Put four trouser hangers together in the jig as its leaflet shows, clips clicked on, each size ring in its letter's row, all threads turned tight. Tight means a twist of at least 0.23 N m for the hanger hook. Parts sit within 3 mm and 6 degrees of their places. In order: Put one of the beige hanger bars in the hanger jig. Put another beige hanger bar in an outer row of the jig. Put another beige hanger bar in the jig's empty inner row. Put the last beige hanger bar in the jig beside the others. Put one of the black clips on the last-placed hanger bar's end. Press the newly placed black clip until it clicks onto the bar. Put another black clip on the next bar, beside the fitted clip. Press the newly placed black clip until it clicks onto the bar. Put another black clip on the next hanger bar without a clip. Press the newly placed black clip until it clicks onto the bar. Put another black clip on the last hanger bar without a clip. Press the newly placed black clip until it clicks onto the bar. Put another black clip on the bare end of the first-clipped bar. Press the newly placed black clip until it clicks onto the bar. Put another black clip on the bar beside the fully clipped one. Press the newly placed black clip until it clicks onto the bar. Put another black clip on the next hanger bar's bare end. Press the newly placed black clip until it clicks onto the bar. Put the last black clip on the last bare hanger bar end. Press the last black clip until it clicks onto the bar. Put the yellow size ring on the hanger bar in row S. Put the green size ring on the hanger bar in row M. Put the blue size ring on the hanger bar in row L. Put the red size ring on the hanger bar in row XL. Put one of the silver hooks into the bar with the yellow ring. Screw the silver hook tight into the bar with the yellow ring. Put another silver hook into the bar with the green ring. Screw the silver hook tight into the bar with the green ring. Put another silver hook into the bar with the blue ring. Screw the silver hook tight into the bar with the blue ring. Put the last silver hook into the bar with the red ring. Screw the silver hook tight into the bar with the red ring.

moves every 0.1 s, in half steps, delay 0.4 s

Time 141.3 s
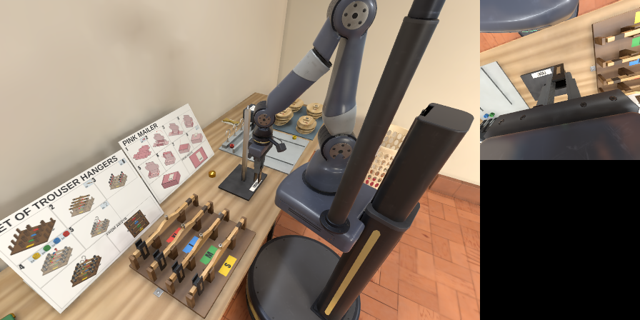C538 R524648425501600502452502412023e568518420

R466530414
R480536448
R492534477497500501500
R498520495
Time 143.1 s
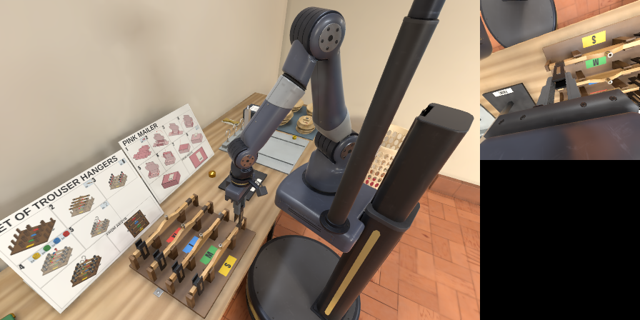C538 R508658387501600500452501412023e547526403

R500516500
R502518501
R502526501
R501532503
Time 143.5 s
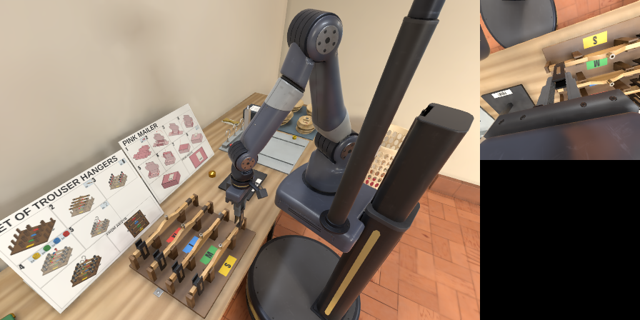C538 R508661387501600500452501412023e544528402

R501536503
R502536501
R500532500
R502526501
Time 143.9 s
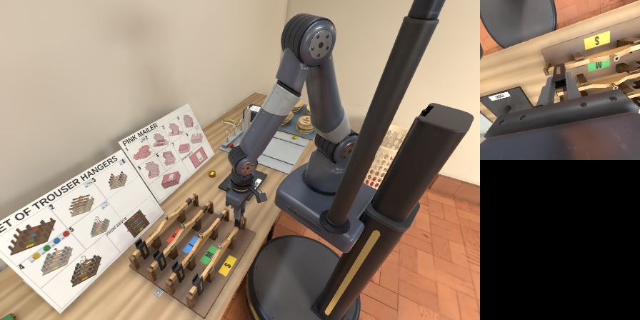C538 R508665387501600500452501412023e541530400

R501514503
hold
hold
hold
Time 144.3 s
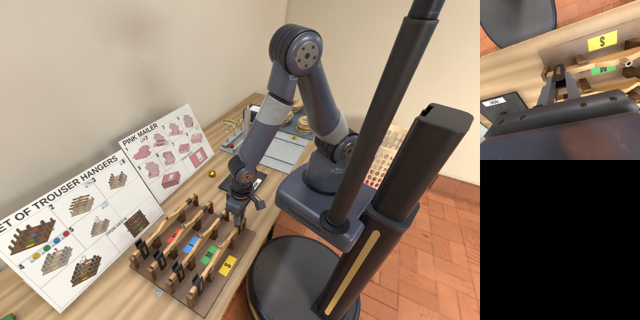C538 R508674387501600500452501412023e533536397

hold
R502500501500500500511
hold
hold
hold
